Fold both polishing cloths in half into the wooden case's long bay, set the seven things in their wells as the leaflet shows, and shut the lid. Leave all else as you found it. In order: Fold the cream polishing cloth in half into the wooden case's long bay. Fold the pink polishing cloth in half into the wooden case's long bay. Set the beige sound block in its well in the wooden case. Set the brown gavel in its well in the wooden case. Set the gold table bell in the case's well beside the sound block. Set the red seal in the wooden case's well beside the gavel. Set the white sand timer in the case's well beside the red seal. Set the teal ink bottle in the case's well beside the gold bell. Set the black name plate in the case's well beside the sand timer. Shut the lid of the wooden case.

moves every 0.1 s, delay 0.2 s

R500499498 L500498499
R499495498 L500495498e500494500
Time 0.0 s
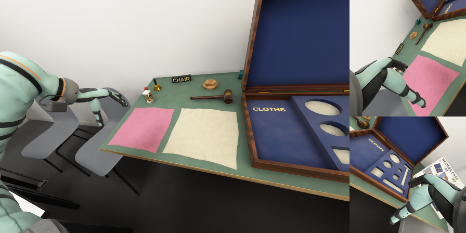C543 R606554251500600500549500587081t513490603i518589604m503590605e596504156 L437553322500600500451500413080t513510603i518411604m503410605e369546271 E531524

R499486497501500500500e500489499 L499487497501500500500e498484496
R499477496e501480498 L498478497e496473493
R499472496501500499500e502475500 L498472496501500499500e496466493
R499471497e503475501 L499470497e498465496
R500476498e503477502 L500475499e499467498
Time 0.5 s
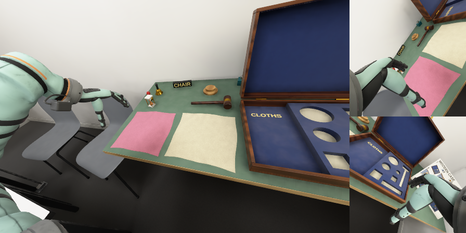C541 R608554254501600501550499587081t513490603i518589604m503590605e597505159 L440554327501600501450501413080t513510603i518411604m503410605e370545274 E531524

R501481500e502477502 L501480501e498470497
R501482500e499474503 L501481501e499472498
R501482500e496470504 L500481500e499472498
R500485500500500500500e494468506 L500484500500500500500e499473498
R500491500499500501500e494471508 L500491500499500501500e499477498
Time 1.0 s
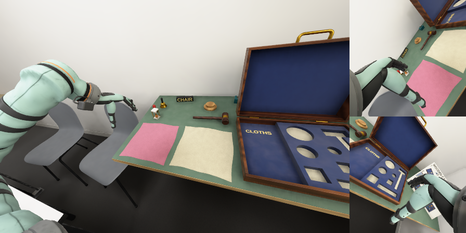C538 R613560262501600501551499586081t513490603i518589604m503590605e601507167 L446559336501600501449501414080t513510603i518411604m503410605e374546283 E531524

R501498500e497484506 L501498500e500489500
R501501500
hold
hold
hold
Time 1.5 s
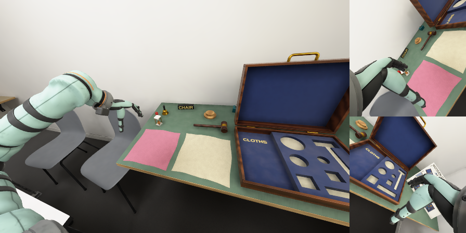C536 R616565265500600500551500586081t513490603i518589604m503590605e601506172 L449564341500600500449499414080t513510603i518411604m503410605e376546286 E531524

E495500
L499498499 E477498
E447494
E414491
E384488
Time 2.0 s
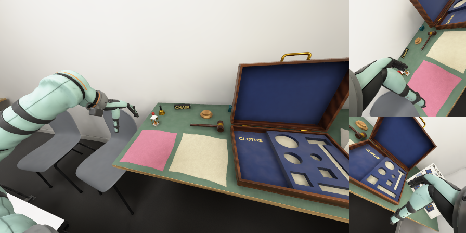C536 R612565275500600500544500590081t513490603i518589604m503590605e605506181 L439564336500600500456500410080t513510603i518411604m503410605e372547275 E527523

E365486
E358485
E363486
E381488
E411491
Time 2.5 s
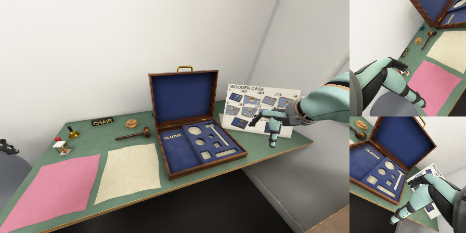C534 R558566334500600500478500598081t513490603i518589604m503590605e612507256 L385565274500600500522500402080t513510603i518411604m503410605e370548185 E487519

E447494
hold
hold
L501498499
hold
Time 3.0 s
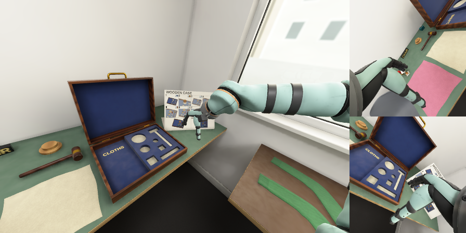C530 R524567347500600500450500586081t513490603i518589604m503590605e598509289 L377566237500600500550500413080t513510603i518411604m503410605e389549148 E469517

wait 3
R500499499499501502500
R498499498497503506500
R495498496493507512500e505506502
R491498494489510518500e507509502
R487496493485513524500e510514504
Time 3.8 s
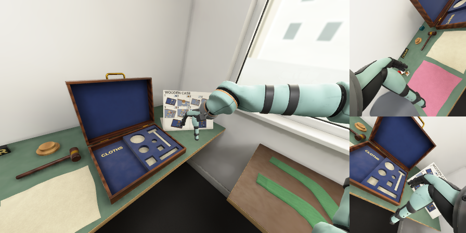C530 R522567347494600496453500588081t513490603i518589604m503590605e600511290 L377566237500600500550500414080t513510603i518411604m503410605e390549148 E469517

R484493492480517529500e513519506
R481489493474520534500e514522507
R479485494468522539500e514527509
R478480496462524543500e514532511
R479475500455524545500e512536513
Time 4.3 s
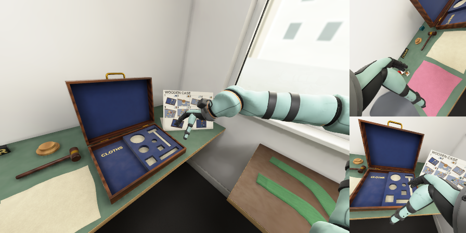C530 R511563343440575472478518596081t513490603i518589604m503590605e606521293 L377566237500600500550500414080t513510603i518411604m503410605e390549148 E469517

R481472505448524547500e509541515
R484473511440522547500e505545517
R486477515433519547500e499546519
R487484520427516547500
R486494521422512545500
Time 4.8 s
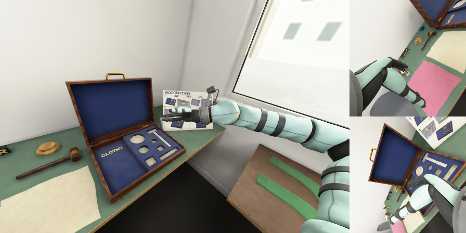C530 R499547346404473488471580553081t513490603i518589604m503590605e610543301 L377566237500600500550500414080t513510603i518411604m503410605e389549148 E469517

R481506519418506543500
R473518513415502540500
R464528504413498536500
R455536493412496532500e460537521
R454539486417499524500e457529519
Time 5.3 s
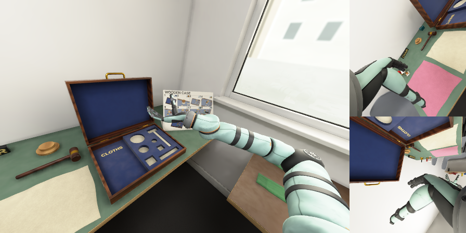C530 R488549359446462575416527453081t513490603i518589604m503590605e597568313 L377566237500600500550500414080t513510603i518411604m503410605e389549147 E469517

R462538484430504512500e461521515
R473539483444506500500e466515511
R483539478455505490500e471510508
R488538470462502485500e473508507
R491534463467498482500e474506506
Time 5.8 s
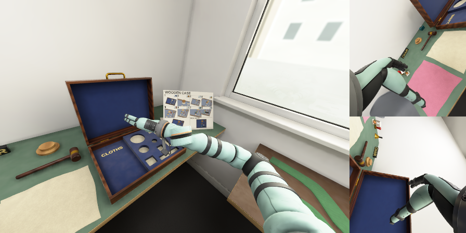C530 R468575352453555568416449483081t513490603i518589604m503590605e578580320 L377566237500600500550500414080t513510603i518411604m503410605e390549147 E469517

R495529458471495481500e474505505
R499522455476493481500e476504504
R502517456480491482500e478503503
R504512459484489484500e480502502
R506508464487489486500e482502502
